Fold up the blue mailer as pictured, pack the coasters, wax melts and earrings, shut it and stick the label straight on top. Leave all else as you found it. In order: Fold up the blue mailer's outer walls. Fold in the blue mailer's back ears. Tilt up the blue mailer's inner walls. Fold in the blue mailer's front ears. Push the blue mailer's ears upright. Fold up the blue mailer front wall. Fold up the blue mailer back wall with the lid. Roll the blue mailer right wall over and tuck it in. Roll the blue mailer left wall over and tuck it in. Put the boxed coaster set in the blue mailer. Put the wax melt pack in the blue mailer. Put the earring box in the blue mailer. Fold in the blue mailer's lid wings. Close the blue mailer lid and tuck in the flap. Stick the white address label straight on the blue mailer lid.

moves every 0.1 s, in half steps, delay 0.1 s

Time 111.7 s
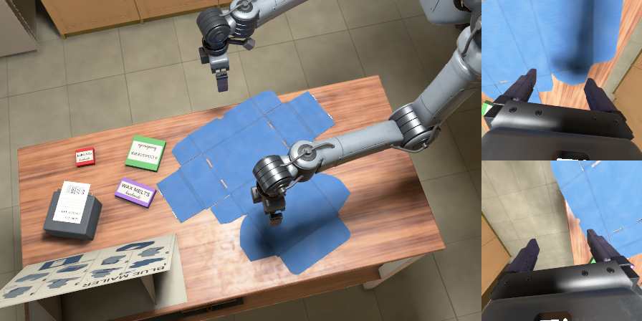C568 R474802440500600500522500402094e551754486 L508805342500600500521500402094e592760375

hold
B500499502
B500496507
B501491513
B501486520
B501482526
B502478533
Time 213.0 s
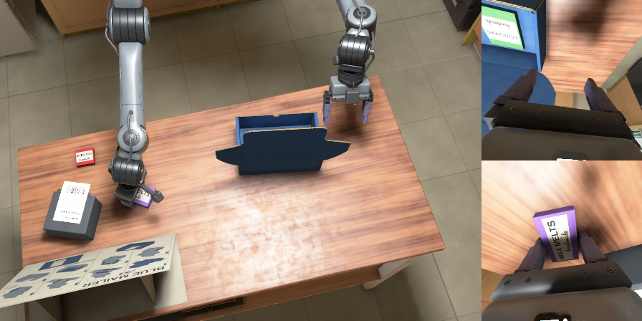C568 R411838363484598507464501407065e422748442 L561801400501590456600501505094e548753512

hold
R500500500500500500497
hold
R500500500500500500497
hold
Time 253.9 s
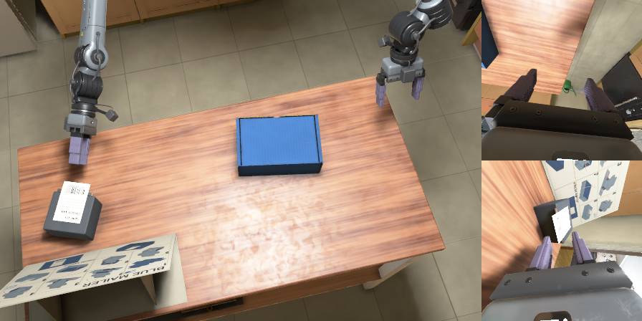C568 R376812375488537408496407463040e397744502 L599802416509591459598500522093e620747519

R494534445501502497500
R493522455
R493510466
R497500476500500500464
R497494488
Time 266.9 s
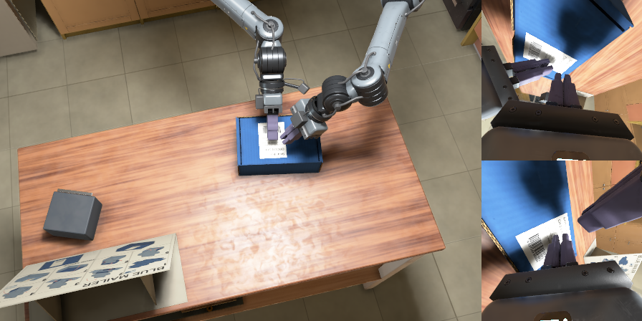C568 R512815393502566425502425434006e457762501 L522803389448584484536504407010e593747464

R501516483 L596470545502502499540e588484535
R500520493 L596472545503500501540e606462531
R501514497 L596472545501500502535e612448532
R499508503 L590474543e594452538
R499500503 L573480535e570460534
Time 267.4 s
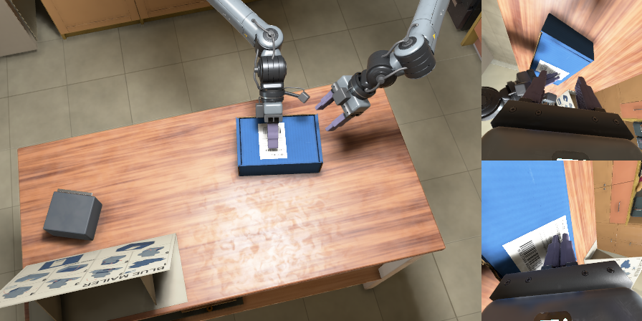C568 R512817389502566425502425434006e459762497 L548795401448584484536505407064e619740474

R499490510 L551484522e551464522
R499492536 L526492512e529476508
R498502558
R497512544
R499516517
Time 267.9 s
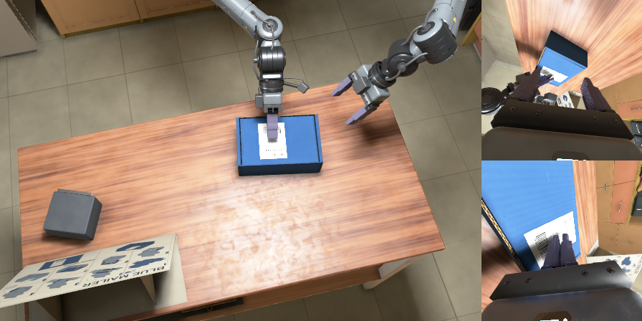C568 R512817397502567426502426433006e457762502 L558792405448584485536505407080e631733479

R500512500
R500508500 L500500500
R500498500 L501500502
R500490504
R500492526
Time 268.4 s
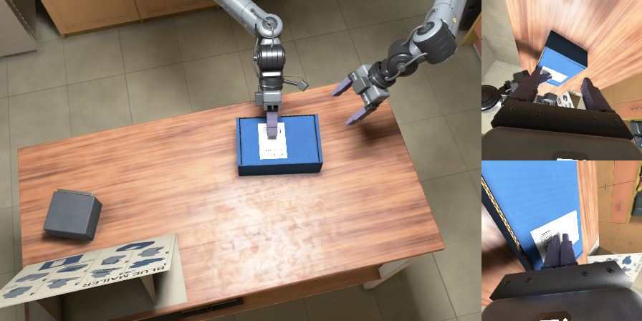C568 R512817398502567425502425433006e457762504 L558792405448584484536505407080e631733479

R498500543e485500526
R498512534
R500516512
R500512500
R500508500
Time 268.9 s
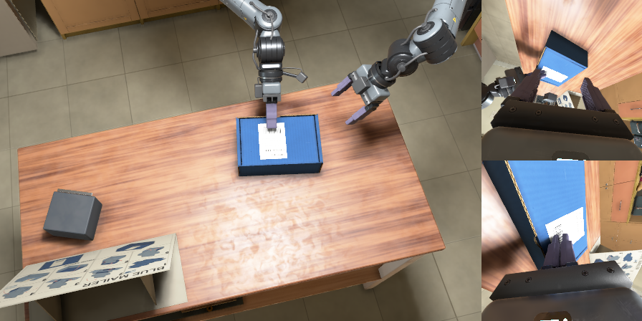C568 R512818405502566425502425434006e455762508 L558792405448584484536505407080e631733479

R501498502
R501490502
R501490502
R500494500
hold
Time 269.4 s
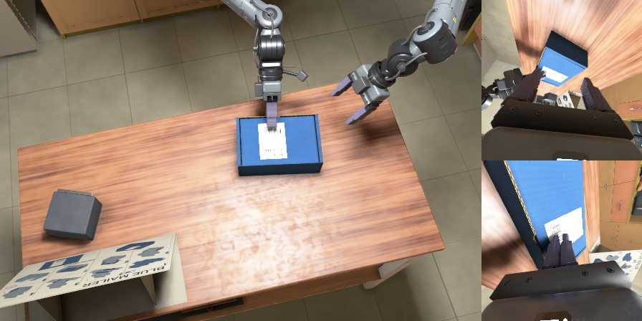C568 R512816405502567426502426433006e455762508 L558792405448584485536505407080e631733479

hold
R499486498500500500540
R501466497500500500540
R501442502500500500540
R501424509500500500540e499500503
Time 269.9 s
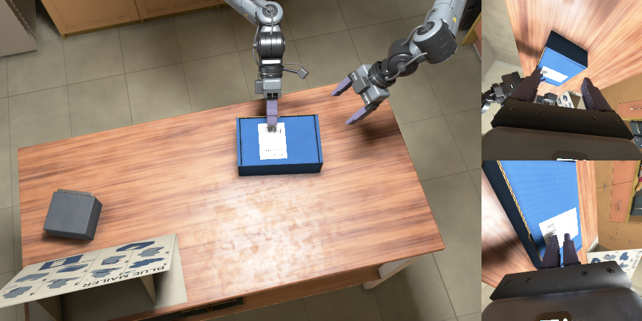C568 R512811405502567426502426433019e455762508 L558792405448584484536505407080e631733479

R499414524500500500534e501498509
R497410537e507498519
R499418548e519496531
R500428549e540488553
R500446538e549482561
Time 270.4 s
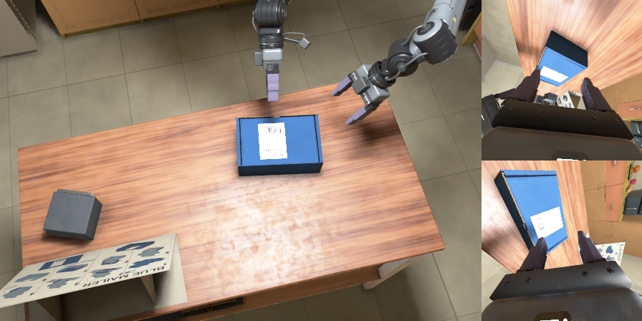C568 R511788414503567426502425433060e456762513 L558792405448584485536505407080e631733479

R499466524e543482551
R497484511e524490528
hold
hold
hold
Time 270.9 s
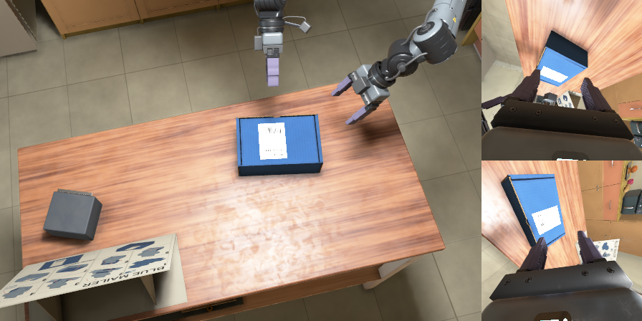C568 R511781419502567426502426433060e464759524 L558792405448584485536505407080e631733479

hold
hold
hold
hold
hold
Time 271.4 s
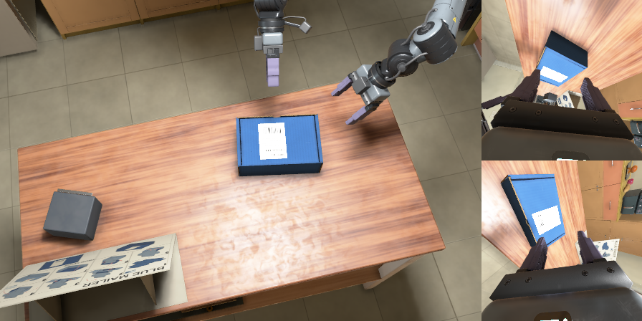C568 R511781419502567426502426433060e464759524 L558792405448584485536505407080e631733479

hold
hold
hold
hold
hold
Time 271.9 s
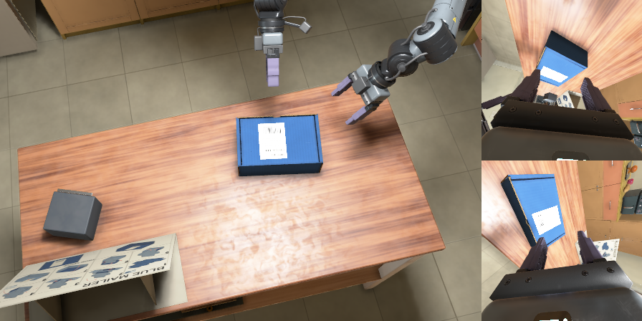C568 R511781419502567426502426433060e464759524 L558792405448584485536505407080e631733479

done
